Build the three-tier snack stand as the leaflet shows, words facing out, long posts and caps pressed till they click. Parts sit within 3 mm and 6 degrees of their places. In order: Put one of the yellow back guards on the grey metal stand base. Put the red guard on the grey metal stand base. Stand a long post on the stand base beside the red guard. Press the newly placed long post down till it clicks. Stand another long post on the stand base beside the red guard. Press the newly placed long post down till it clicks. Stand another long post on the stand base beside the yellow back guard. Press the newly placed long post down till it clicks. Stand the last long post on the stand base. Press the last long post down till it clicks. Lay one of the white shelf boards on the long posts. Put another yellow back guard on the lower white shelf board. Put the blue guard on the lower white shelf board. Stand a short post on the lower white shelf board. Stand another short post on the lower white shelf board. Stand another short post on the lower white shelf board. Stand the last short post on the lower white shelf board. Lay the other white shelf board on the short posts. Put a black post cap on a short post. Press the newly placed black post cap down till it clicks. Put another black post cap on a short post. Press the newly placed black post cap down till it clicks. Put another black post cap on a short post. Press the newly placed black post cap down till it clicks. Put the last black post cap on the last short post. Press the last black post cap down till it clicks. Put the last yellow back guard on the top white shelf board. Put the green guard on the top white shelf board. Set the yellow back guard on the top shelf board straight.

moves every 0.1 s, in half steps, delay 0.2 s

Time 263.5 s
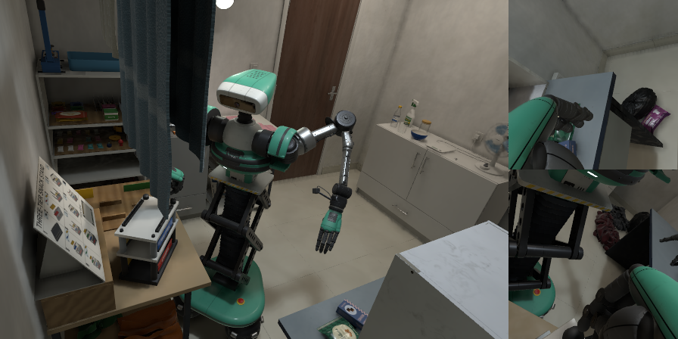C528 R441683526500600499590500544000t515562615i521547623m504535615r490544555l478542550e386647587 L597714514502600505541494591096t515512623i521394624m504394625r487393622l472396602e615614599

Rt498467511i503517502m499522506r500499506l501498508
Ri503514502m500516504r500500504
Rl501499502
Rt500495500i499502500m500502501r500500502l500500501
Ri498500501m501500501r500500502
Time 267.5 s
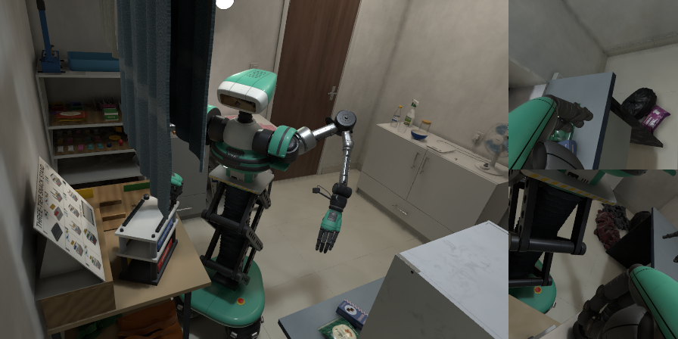C528 R440688526501600499590500544000t515551622i522554625m505540620r490542559l478541553e386649587 L597714515502600505541495591096t515512623i521394624m504394625r487393622l472396602e615613599

Rt506528483i500480491r500500499
R501526489t506528482m499495497
R502512496t505526483i496479490m499494496
R504492502i494485492m499493495
R506476501r500501499
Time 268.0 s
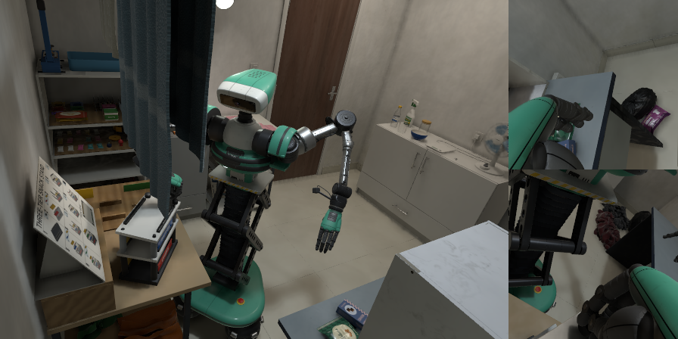C528 R439689525501600499590500544000t516559617i525550624m505540619r490542557l478542552e386649587 L597714515502600505541494591096t515512623i521394624m504394625r487393622l472396602e615613599

R505468498t503518488i495487493m499495496
Rt501502498i497495497m500505502r500499502l500500501
Rt498481506i498509502m501517506r500499504l501498505
Rt498471507i499515503m501518505r500498505l501498507
R498500499t498472508i501513503m501520506
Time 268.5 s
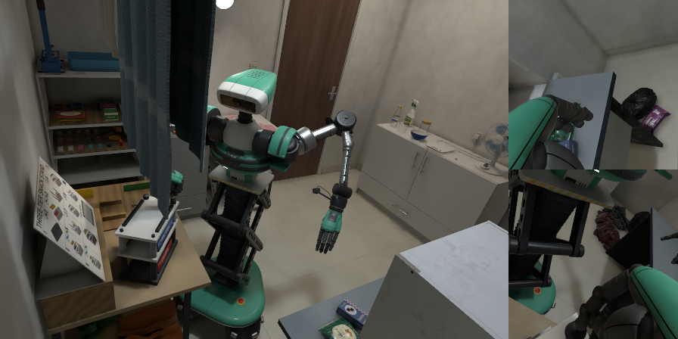C528 R440684525500600499590500544000t517560617i525548622m505542619r490542558l478541552e386648586 L597714515502600505541494591096t515512623i521394624m504394625r487393622l472396602e615613599

Rt498473507m501520507r500500502l500499503
Rt498473508i502512504m500520508r500500502
Rt497473508i503512505m500520509r500500502
Rt497473508i503513505m500519509r500500502
Rt497474507i503512504m499518509r500500502
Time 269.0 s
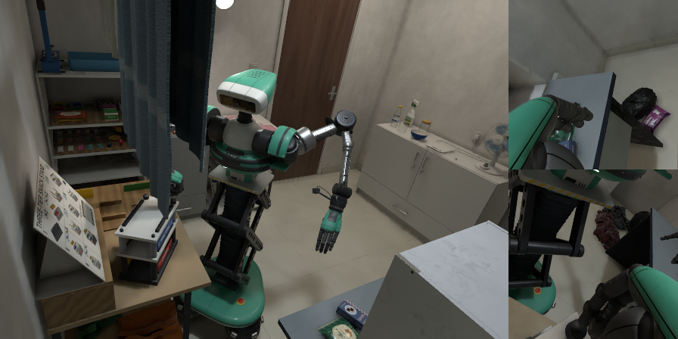C528 R440684525500600499590500544000t516556615i524551623m505544615r490541563l478539559e386648586 L597714514502600505541494591096t515512623i521394624m504394625r487393622l472396602e615613599

Ri500503500m500508503
Rt500497501r500499501
R500502500i499500499m501501501
R500508500t501500501i499500500e499496502
R500510500t501503501i499492500m501497501
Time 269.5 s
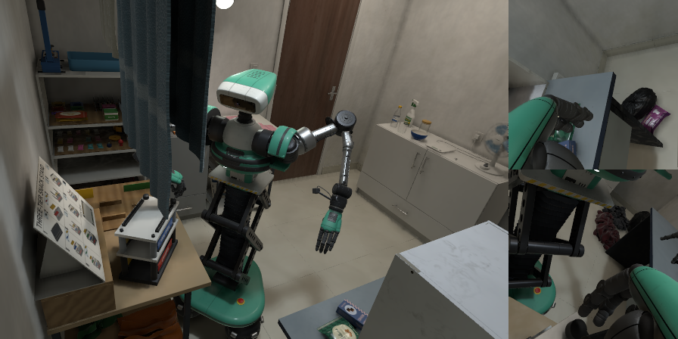C528 R440684525500600499590500544018t513530623i526563627m505563624r490541566l478539559e386648586 L597714514502600505541494591096t515512623i521394624m504394625r487393622l472396602e615613599

Rm501496500
Rt501503500i499490499m500495500
Rt501504501i499493499m500494500
Rt501504500m500495500
Rt501504500m500494500
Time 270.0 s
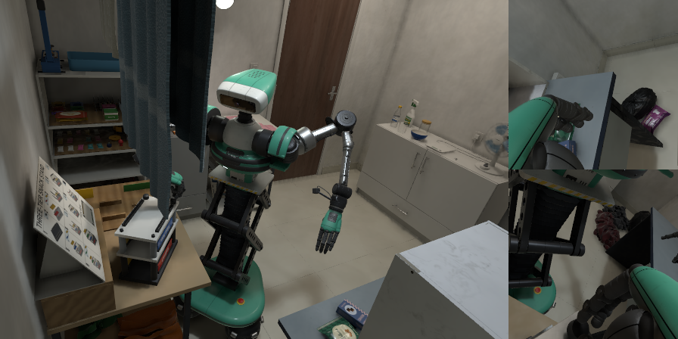C528 R440686525500600499590500544009t514533624i525555626m506559625r490540566l478539559e386648586 L597714514502600505541494591096t515512623i521394624m504394625r487393622l472396602e615613599

Rt500505500m500495500
Rt500505500
R500502500t500505500
R500508500t501505499i499498499m500497499
R500512500t502515494i498493497m500492496r500501498l501501499
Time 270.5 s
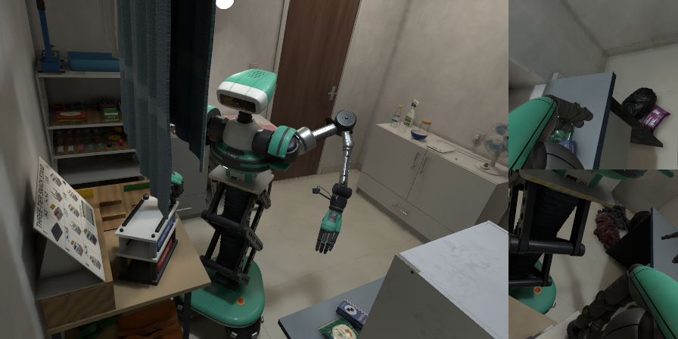C528 R440686525500600499590500544000t515540625i524551626m506551626r490540566l478539559e386648586 L597714514502600505541494591096t515512623i521394624m504394625r487393622l472396602e615613599

R500512500t502520491i497490495m499490494r500500497l501501497
R500508500t501512495i498494497m499494496r500500497l501501497
R500508500t500505498i499497499m499497498r500500497l501500497
R498508499t501501500i499499500m500499500r500500497l500500498
Rt500501499i500500501m500499500r500500497l500500498
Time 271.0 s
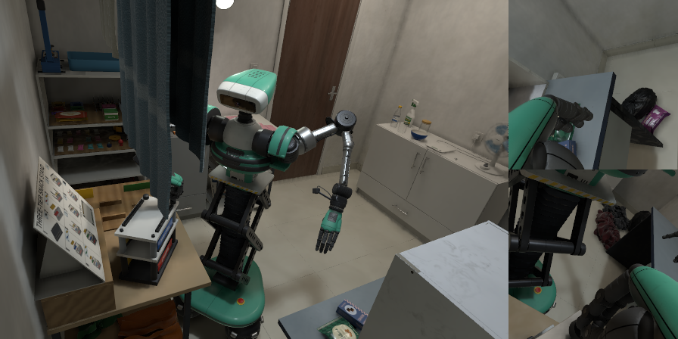C528 R440687525501600499590500544000t515543624i524549625m506549624r490540563l479540556e386648586 L597714515502600505541494591096t515512623i521394624m504394625r487393622l472396602e615613599

Rm500499500r500501498l500501498
R498504499l500501499
R502496501
R502492501t500502499i500502500m500501499r500500501l500500501
R502492501t500494500i502511502m500508500r500500502l501499502
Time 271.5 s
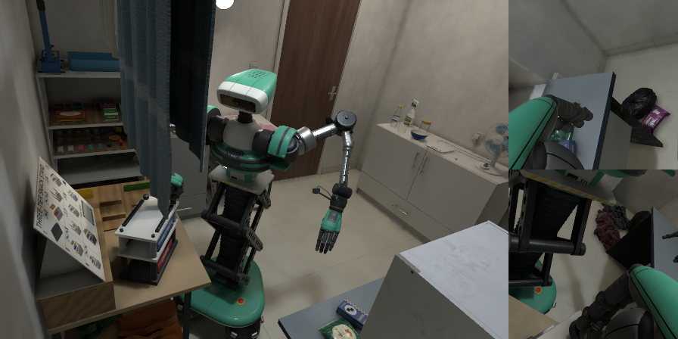C528 R440687525500600499590500544000t515541624i524549625m506549625r490541559l479541554e386648586 L597714515502600505541494591096t515512623i521394624m504394625r487393622l472396602e615613599

Rt500485501i501516501m500516501r500499504l501498503
Rt500483501i500520501m500519501r500499505l500499503
Ri499512499r500500504l500499503
Ri499505499r500500502
Rl500500502
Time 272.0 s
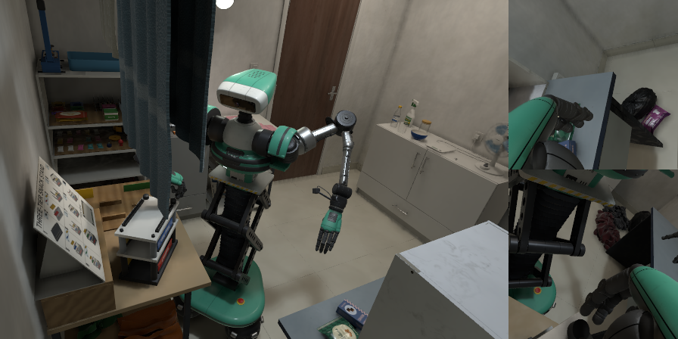C528 R440686525500600499590500544026t515526624i524568627m506567626r491540564l479539557e386648586 L597714514502600505541494591096t515512623i521394624m504394625r487393622l472396602e615613599

hold
R500504500
R500512500
R500520500
R500522500
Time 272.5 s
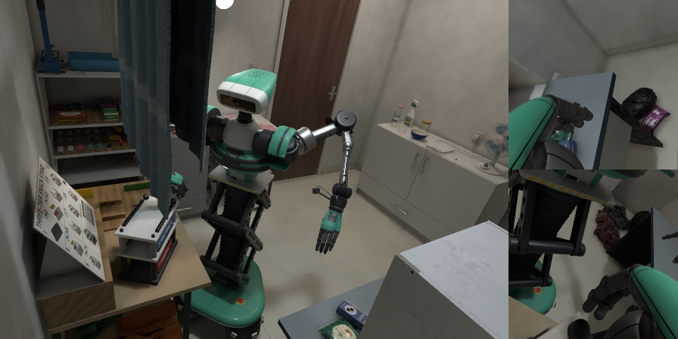C528 R440687525500600499590500544032t515523624i524570626m506571626r491540566l479539560e386649587 L597714514502600505541494591096t515512623i521394624m504394625r487393622l472396602e615613599

R500518500
R500510500
hold
hold
Rt500505500i500494500m501495500
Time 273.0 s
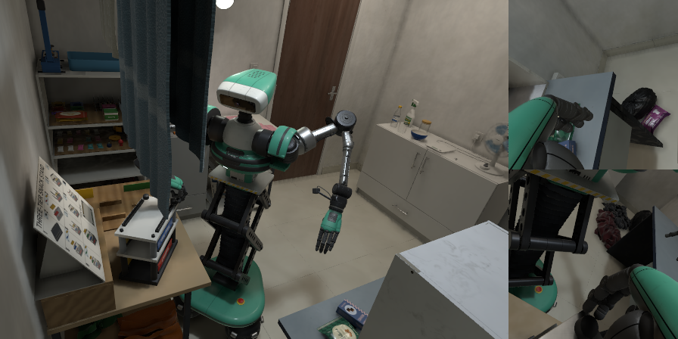C528 R440691525501600499590500544032t515523624i524570626m506571626r491540566l479539560e386650587 L597714514502600505541494591096t515512623i521394624m504394625r487393622l472396602e615613599

hold
Rt500505500i500494500m500494500
Rt500504500i500493500m500494500
Rt500504500i500499499m500494499
Rt500499500i500500499m500497499
Rt501504499i499496499l500500499
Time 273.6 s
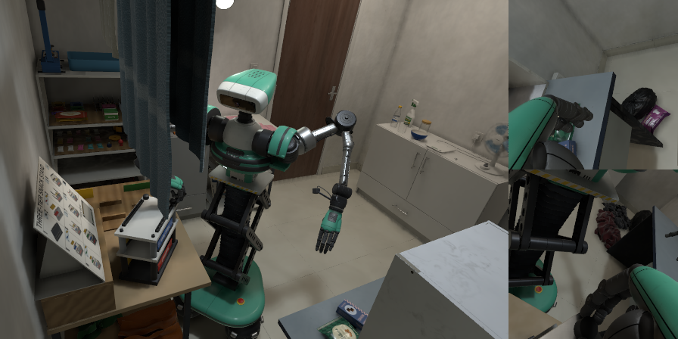C528 R440691525501600499590500544019t515529625i524563626m507563626r491540566l479539560e386650587 L597714514502600505541494591096t515512623i521394624m504394625r487393622l472396602e615613599

Rt501507498i499494499m500497499r499500497l501500498
Rt500505498i499495499m500498499l501500497
Rt500505499r500500497
Rr500501497l500501498
Rl500501498
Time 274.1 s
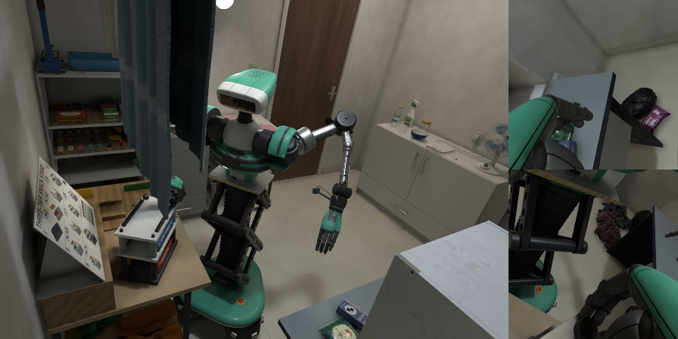C528 R440691525501600499590500544018t515529624i524562625m507563625r490540563l479539557e386650587 L597714514502600505541494591096t515512623i521394624m504394625r487393622l472396602e615613599

Rr500501498
R500498500t501506499r500501498l500501498
R500494500
R500490500
hold
hold
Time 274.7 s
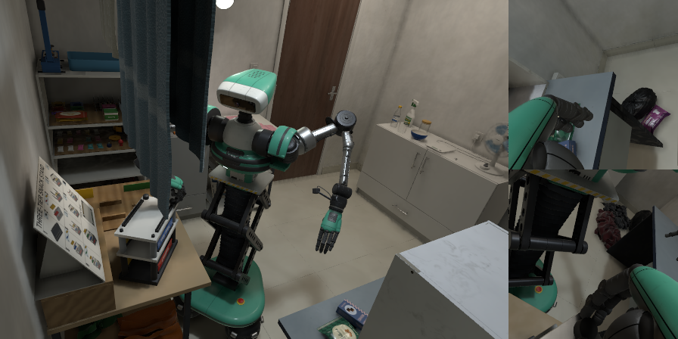C528 R440690525500600499590500544018t515529624i524562625m507563625r490541559l478541554e386650587 L597714514502600505541494591096t515512623i521394624m504394625r487393622l472396602e615613599

Rr500501499
Rm499497499l500500499
Lt503498501i500498499
Lt530479502i501490496m500493499r500498499
Lt555449491i503474485m500482496r499488496l498497498
Lt553423470i505467478m500469489r497480491l494491493
Lt518414455i504474478m500469485r496469480l490483485
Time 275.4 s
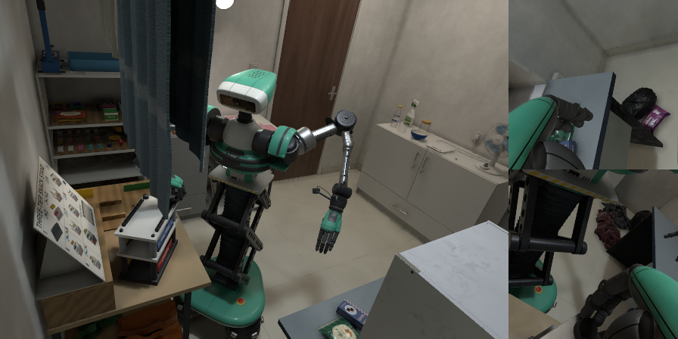C528 R440690525501600499590500544018t515529625i524562625m506562625r490542558l478541553e386650587 L597714514502600505541494591096t536500626i522389622m504389625r487392621l472395602e615613599

Lt488435462i503484484m500478486r496477483l491484485
Lt479466480i501494493m501488490r498487489l494490489
Lt488490495i500500499m500493494r499498498l498498497
Rt500507498m500498499 Lt495503504i494520517m500514510r500507506l499498498
Lt493518511i491551527m499563520r502544520l501517511
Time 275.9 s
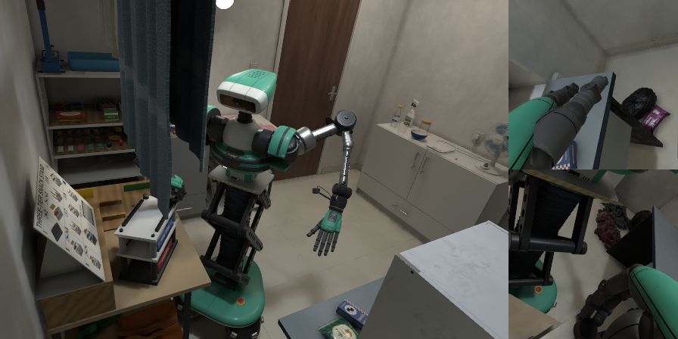C528 R440690525501600499590500544018t515529625i524562625m506562625r490542558l478541553e386650587 L597714514502600505541494591032t564402577i526358599m504352607r483358601l462380589e615613599

Lt484532511i493576520m501597491r505587502l509557512
Lt473541502i497565507m502581455r507586464l515577484
Lt473537493i500536498m500538453r505549449l512556459
Lt480523494i500511498r502513465l510520464
Lt491511498m501501493
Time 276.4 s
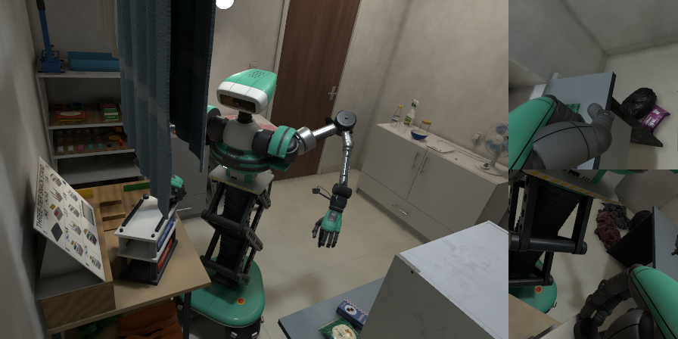C528 R440690525501600499590500544018t515529624i524562625m506562625r490542558l478541553e386650587 L597714514502600505541494591000t542430588i517436628m505448600r488447602l468442599e615613599

Lt497503499i500503499r500501495l501500494
R500500500i500495499 L488492496499504502500t498502499i500503499
R500504500r500500499 L465478488498512504500t498502498i500505499
R500506500t500504499i500497499m500499500 L441464480496522507500
Rt500501500i499500500m500499500r500500501 L422452472495528509500t499501499
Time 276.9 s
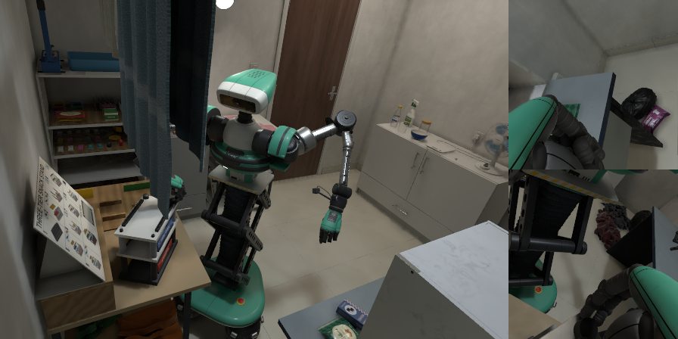C528 R440690525501600499590500544018t515529624i524562626m506562625r490542558l478541553e386650587 L596714514502600505542495591000t523454582i517449626m506456574r490460566l478462561e615614599

Rt500499500i499501500m500501500r500500501 L411444467494532511500
Rt500498500i499502500m500502500 L405442466495534513500
Rt500498500i500502500m500503500 L405442466495534513500
R500500500t500497500i500503500m500503500 L407442467493532512500
Rt500494500i500507500m500506500r500500502l500500502 L407444467493532512500
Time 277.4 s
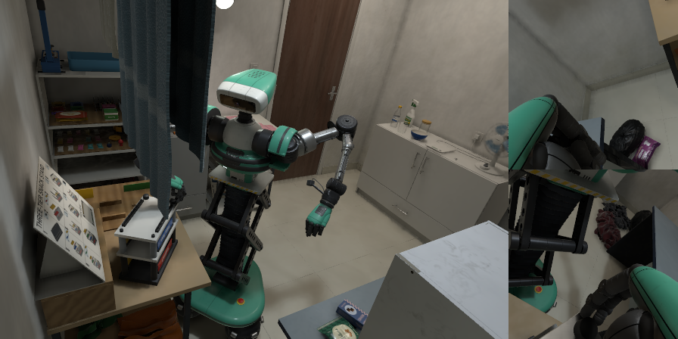C528 R440691525501600499590500544022t514527624i523564626m506564626r490542558l478541553e386650587 L574700506494600502565503576000t521456580i517454624m506456574r490460566l478462560e619621594

Rt500496500r500499504l500500503 L403446469495532513500
R499500502500506500500t501498500r500499504l500500503 L400450470495532513500
R500500500500520500500r500499504l500500503 L397456473493532512500
R498500499501532498500r500499503 L396460474494532511500
R497498501501536498500e486492531 L393464480494530511500
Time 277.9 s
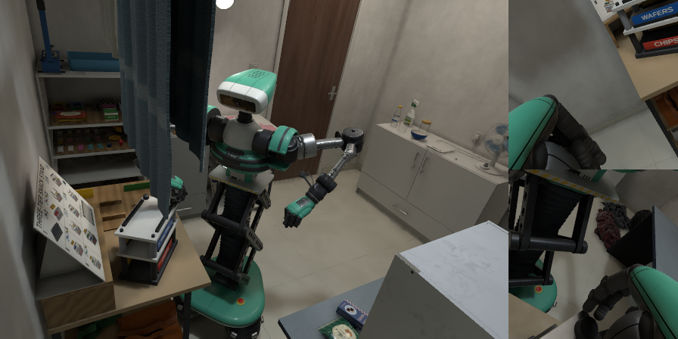C528 R440691525500600499591500541033t515523624i524571626m506571626r490541563l478541556e386650588 L549687498484599500583514554000t521456580i517454624m506456574r490460566l478462560e624628575

R499498502500536500500r500499502l501498502 L391468483494526511500
R499498502500536500500r500500501 L390472485494526511500
R500500500500538500500l501500501 L389478487494526511500
R500500500500538500500l500500501 L387484490495524509500
R499498502500536500500 L387486492495522509500
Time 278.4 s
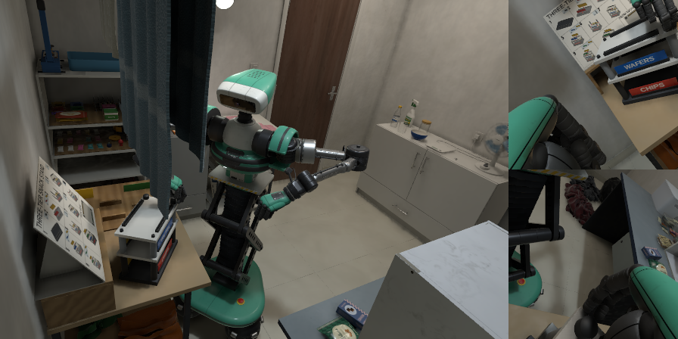C528 R440691525500600500599500514033t515522624i523571626m506571626r490540566l479539559e383649594 L524679494476597501592522533000t521456580i517454624m506456574r490460566l478462560e623635553

R499498502499536497500 L386488494495522509500
R499498502498536499500 L386488494495524509500
R501498503500536500500 L386488494495524509500
R499498502500530500500 L386490494495524509500e411532421
R500500500 L386490494494526511500
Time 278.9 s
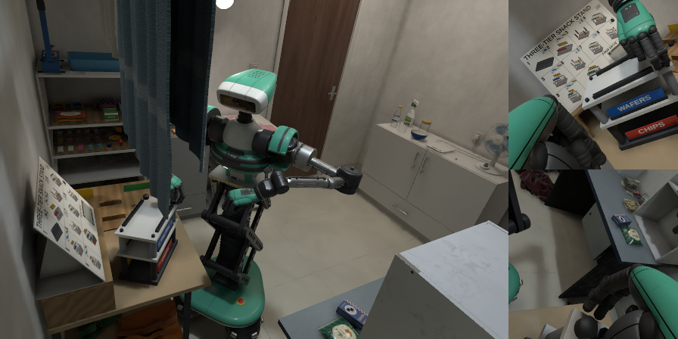C528 R440691525500600500598499481033t515522624i523571626m506571626r490540566l478539560e380649603 L494675491469595504595530512000t521456580i517454624m506456574r490460566l478462560e608648525

L389492496494524511500
L396498499495520509500
L402506505494514506500
L407510510495510504500e420510471
L410514516498508504500e424506478
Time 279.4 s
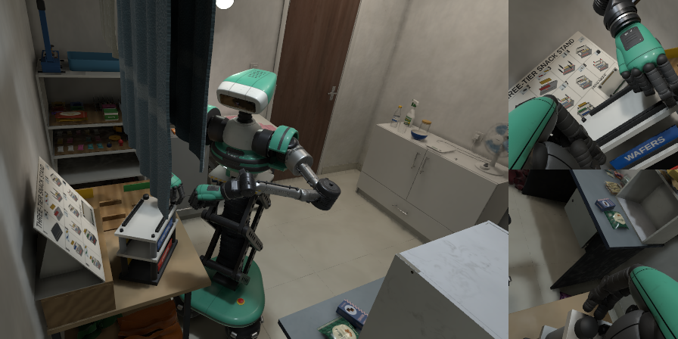C528 R440691526500600500595500468033t515522624i523571626m506571626r490540566l478539560e380648606 L465673491463593508592537491000t521456580i517454624m506456574r490460566l478462560e583656508

L413518520498508504500e423510484
L413522520497508505500e424512489
L413524520495508504500
L417524520496508503500
L424520519498508504500
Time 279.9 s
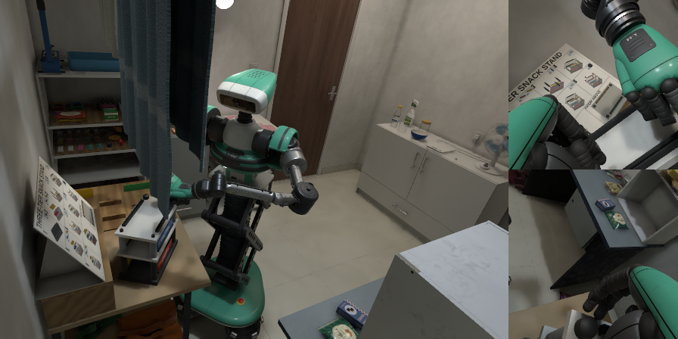C528 R440690526500600500595500468033t515522624i523571626m506571626r490540566l478539560e380648606 L442677495461592510590540482000t521456580i517454624m506456574r490460566l478462560e562658502

L443516513498504504500
L471508507
hold
hold
hold
